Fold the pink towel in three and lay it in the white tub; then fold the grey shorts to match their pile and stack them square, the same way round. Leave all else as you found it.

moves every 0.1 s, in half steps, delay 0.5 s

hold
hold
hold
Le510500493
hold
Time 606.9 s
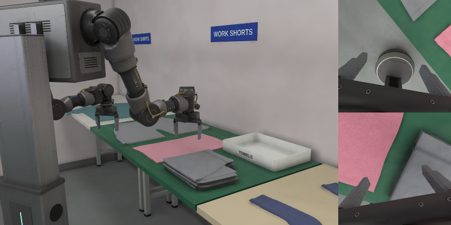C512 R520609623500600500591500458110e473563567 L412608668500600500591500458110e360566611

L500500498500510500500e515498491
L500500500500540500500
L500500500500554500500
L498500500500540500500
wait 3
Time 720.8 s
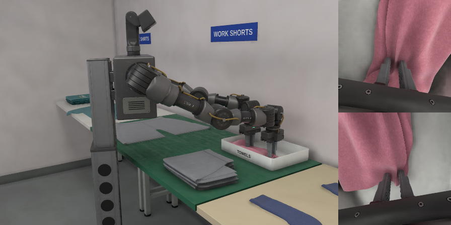C512 R622633617501600501586499551014e553575587 L602633650500600500413500450014e539568678

hold
R500508498
hold
hold
hold
hold
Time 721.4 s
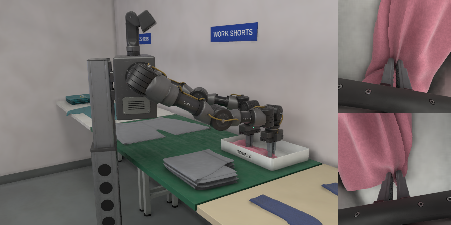C512 R621633617500600500586500551009e552576587 L602633649500600500414500450007e539568678

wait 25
L500512502
L500510502
hold
hold
hold
hold
hold
hold
R500510500
hold
R500508500
hold
hold
hold
hold
hold
hold
hold
hold
hold
hold
hold
hold
hold
hold
hold
hold
hold
R500506500 L498506500
R500492500e498488498 L498492500e498490500
R500474500e498472498 L500474500e498472500
R500452500e498458500 L500454502e500458500
R500444498e500454500 L498446500e500454500
R498446500e500454500 L498448500e500454500
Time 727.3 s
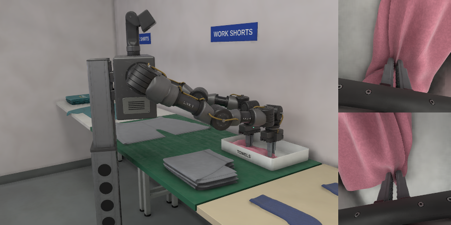C512 R621633617500600500586500551009e552575587 L602633650500600500414500450007e539568678

R500454500e500454500 L498454500e500454500
R500460500e500456498 L500458500e500456500
R500468500e500456498 L500466500e498460500
R500482500e500468496 Le498472500
Re498486498
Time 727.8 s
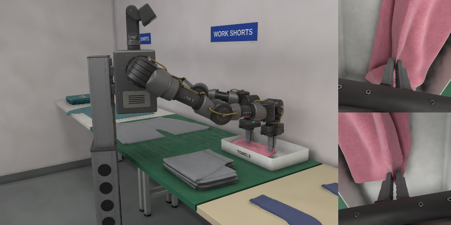C512 R621623617500600500586500551008e552567587 L602623650499600500413499450006e539559678

R500500500
hold
hold
hold
hold
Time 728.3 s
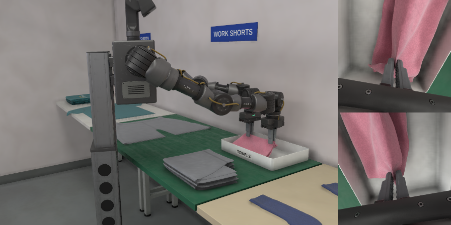C512 R621617617500600500586500551008e552558587 L602617650499600500413499450006e538551678

hold
hold
hold
hold
hold
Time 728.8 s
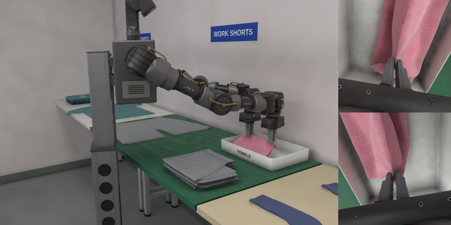C512 R621617617500600500586500551008e552559587 L602617650499600500413499450006e539551678

hold
hold
R500500500500500500497 L500500500500500500497
R500500500500500500504
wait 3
L500498500500500498509
R500498500500500500490 L500498500500500498490
hold
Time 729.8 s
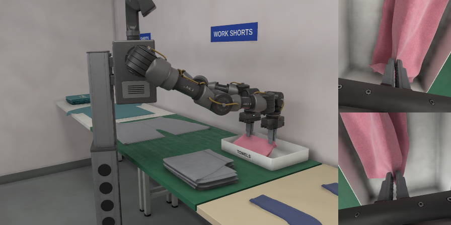C512 R621617617500600500586500551007e552559587 L602617650499600500413499450004e539551678

hold
R498500500
hold
hold
hold
hold
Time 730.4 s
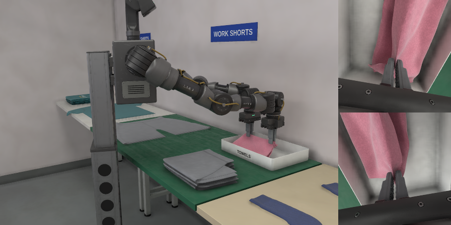C512 R621617617500600500586500551006e552558587 L602617650500600500413500450004e538552678

hold
hold
R500500500500500500514
R500500500500500500504
hold
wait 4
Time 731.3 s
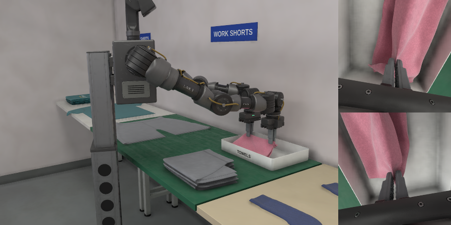C512 R621617617500600500586500551010e552559587 L602617650500600500413500450004e538552678

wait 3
R504494494500500500503 L502500494
R509490490500500498509 L505498486
R515486485 L509498478
R517486483502500498506 L511498475502498498500
R519482483 L510498472
R517484485502502498504 L512496473
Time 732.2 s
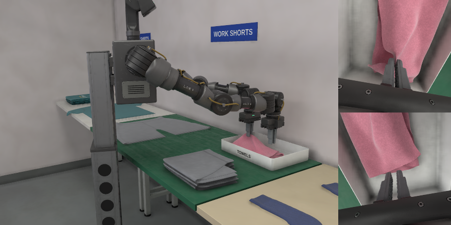C512 R621617617500600500586500551010e552559587 L602617650500600500413500450004e538552678

R517484487 L509496476500500498500
R513488489 L509498482
R506492492 L505498490
hold
hold
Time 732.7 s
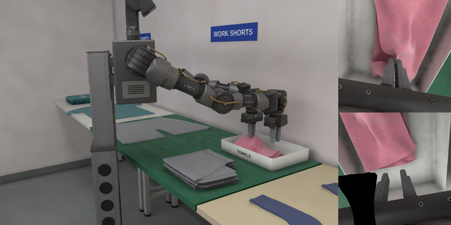C512 R625614613501600501586499551028e554555585 L604617644500600501414501449004e540547673

R500500500 L500500500
hold
hold
hold
hold
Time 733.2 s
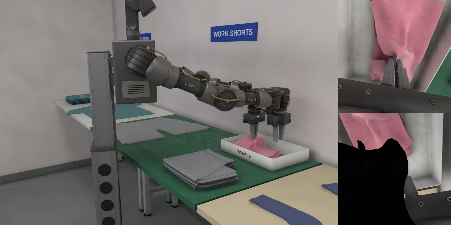C512 R627612611502600501586498550028e555554584 L606616641501600501414501449004e540545671

hold
L498500498
hold
hold
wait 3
R500500500
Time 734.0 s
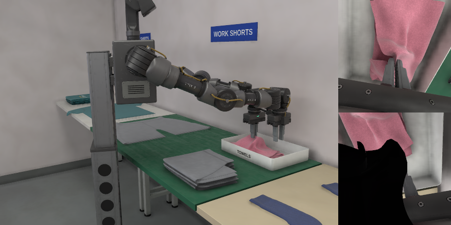C512 R627612611502600501586498550028e556554584 L605616641501600501414501449004e540545671

R500510500e502506498 L500510500e500508498
R500526500e502522498 L500526500e500524498
R500544500e502538498 L500544500e500540498
R500554500e500546500 L502554498e500548498
R500556500e500546500 L502556498e500548498
R500550500e500546500 L500548500e500546498
R500534500e500546502 L500534500e502544502
hold
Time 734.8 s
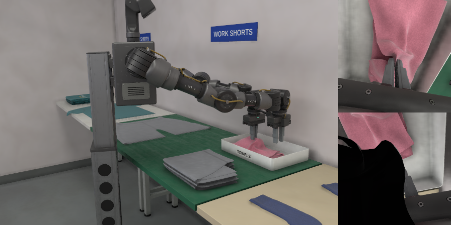C512 R627616611502600501586498550028e556557584 L605621641501600501414501449004e540549671

L500504500
hold
hold
hold
L504502502500500498514
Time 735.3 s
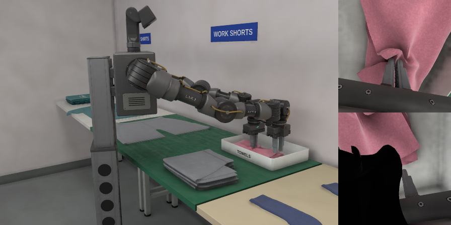C512 R627626611502600501586498550028e556568584 L606631641501600501414501449004e540559671

L506502506500500498524
L510500509
L509498511
L507486516
L501474524
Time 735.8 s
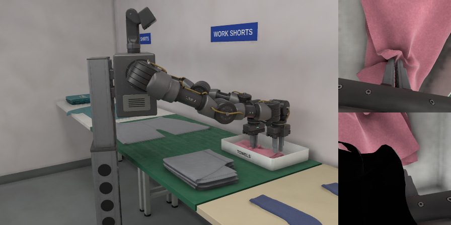C512 R627626612502600501586498550028e556568584 L606631641501600501414501449004e540559671

L490470538
L477476549
L473488553
L476496545
L484500527
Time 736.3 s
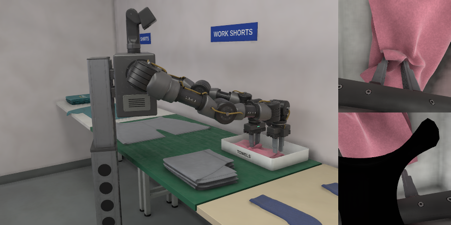C512 R627626611502600501586498550028e556568584 L607629643502600501414502449028e541558672

hold
hold
hold
R497500510 L504500500
R497500520 L508500502
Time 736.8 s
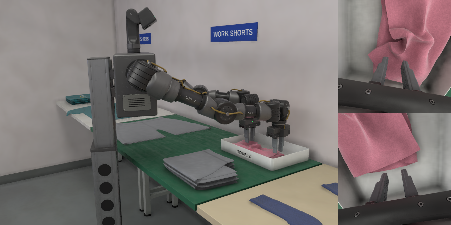C512 R627626612502600501586498550028e556568584 L603625654502600501414502449028e539565680

R494498532 L514502505
R496498536500500500504 L516504505500500502505
R496500540 L516504505
R496500536 L512506505
R498500530500498500500 L508510504500500500497
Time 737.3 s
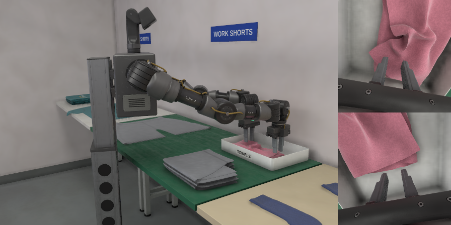C512 R627626613502600501586498550028e556567585 L603625654502600501414502449028e540564681

R499502524 L504514502
R499510520498500502500 L502516500
R499520514 L502518500
R502524508498500502503 L500518500498500502500
R502524504 L500516502
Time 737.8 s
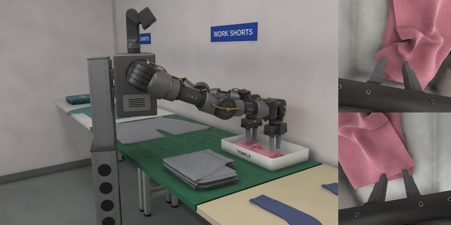C512 R626626622502600501586498551032e556563590 L606627656500600501414501449031e541561681

R502514502 L500508500
R500508500500500500493 L500504500
hold
hold
hold
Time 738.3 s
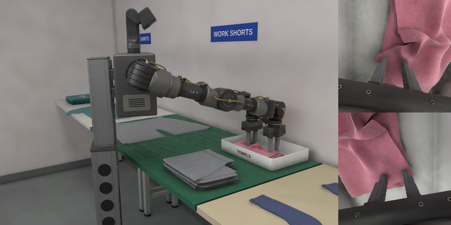C512 R626630625500600500586500551035e558554595 L607631656499600500414499449030e541561681

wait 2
R500502500 L500502500
R500506500500500500505 L500508500
R498508500 L500512500
R498510500 L500514500
R498508498500500500496 L500510500
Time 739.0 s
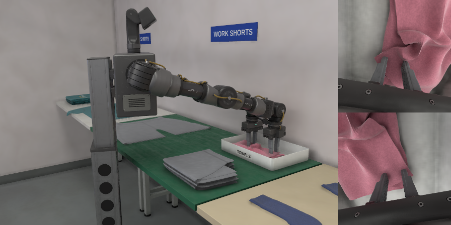C512 R626631625500600500586500551028e558554595 L607631656499600500414500449030e541561681

hold
L500508500
R500504500
hold
hold
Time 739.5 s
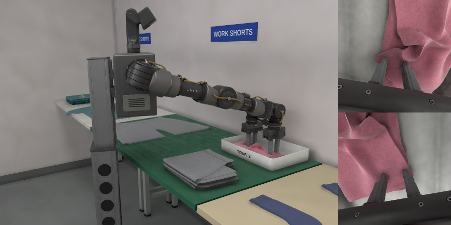C512 R626633625500600500586500551033e557554596 L607633656499600500414500449030e541561681

hold
R498504498
R496506498
R494506496
R492508496
hold
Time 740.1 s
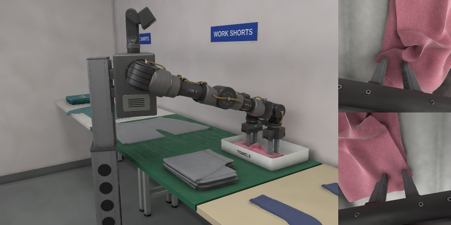C512 R626633624500600500586500551030e558555596 L607633656500600500414500449030e541561681

hold
R498506498500500502494 L500508500500500500493
R496508496 L498508500
R496508496500500502490 L496506500500500500490
R496508496 L496508498
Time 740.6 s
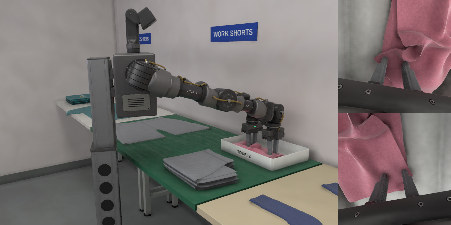C512 R625633624501600500586499551029e557558593 L607633656500600500414500449030e541561681

R496506498500500500493 L498508498500500500492
R496508498 L498508498
R494508496500500500495 L496508500500500500496
R496508496500500502500 L496508500
R496508496500500502495 L496508500500500502496
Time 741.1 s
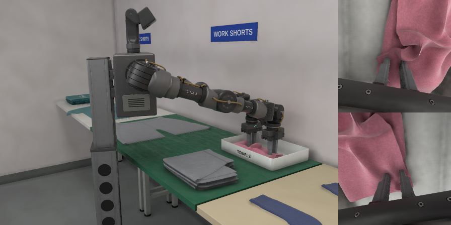C512 R624633624500600500586500551020e557558592 L606633656500600500414500449021e541562681

R496508496 L496508498
R494508496 L496508498500500502495
hold
L496508500
hold
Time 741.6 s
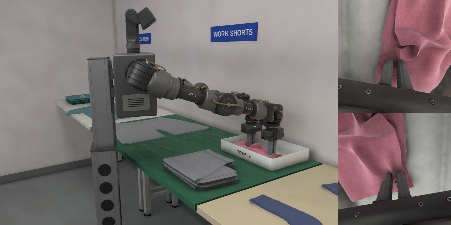C512 R624633623501600500586499551008e557561591 L606633655500600500414500449005e540563681

hold
hold
R500508500 L500508502
R504508500 L504508504502500500500
R506508502 L508508506
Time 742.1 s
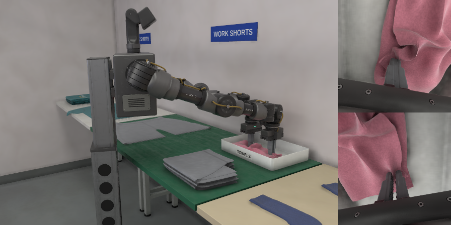C512 R623633623501600500586499551008e556562590 L605633655500600500414500449000e540563681

R510508505 L510508507
R510508505e505478516 L510508507
R510508505e503482518 L510508507
hold
hold
hold
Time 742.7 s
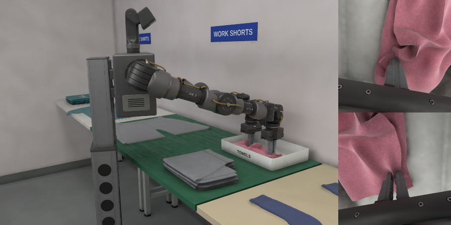C512 R624633623500600500586500551008e557559592 L606633655500600501414500450000e541562680

R502508500500500500511 L502506502
R502506500e496514500 L502504502500500500514
R500500500e494522494 L502498502500500500508
R498494498500502500512e494532492 L500492502500500500514
R496484498 L498482500
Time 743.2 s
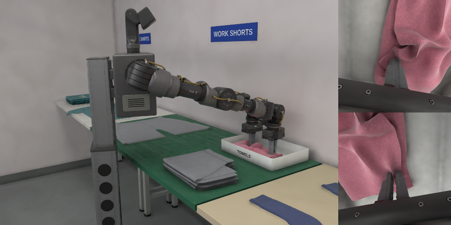C512 R625633624500600500586500551007e558556594 L607633656500600501414500450000e541560680

R492476496 L496474498498500500513
R490466493500500498500 L492466498500500498500
R489464487502500496504 L484464499500500498506
R489462483502500496500 L474464503502500496500
R487466479502500496500 L470466504502500496500
R491476485 L480478503e504492500
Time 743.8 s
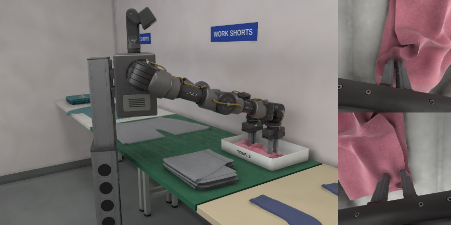C512 R625631624500600500586500550025e556563592 L607631656500600500414500450019e541560681

Le516464507
L498498502e521448513
Le518452509
Le516454505
Le512458497
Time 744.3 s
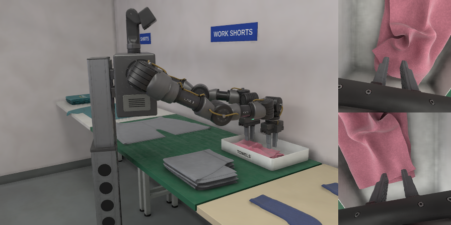C512 R623623621503600501586497551029e552572590 L603623656503600501414503450025e540564681

Le510460493
Le509464490
Le507468488
Le505472486
L498498500500500500500e503472482
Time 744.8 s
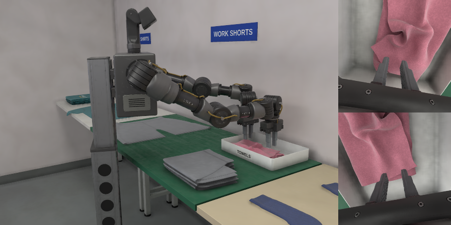C512 R622622620503600501586496551029e551573590 L602622657503600501414503450025e544554683

L500498500e503476482
Le501480482
Le501484482
hold
Le501492490
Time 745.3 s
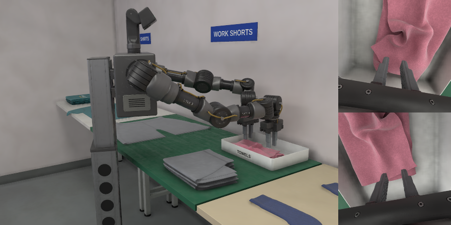C512 R622622620503600501586496551029e551573590 L602622657503600501414503450025e546545680

hold
Le502490500
hold
Le503486512
hold
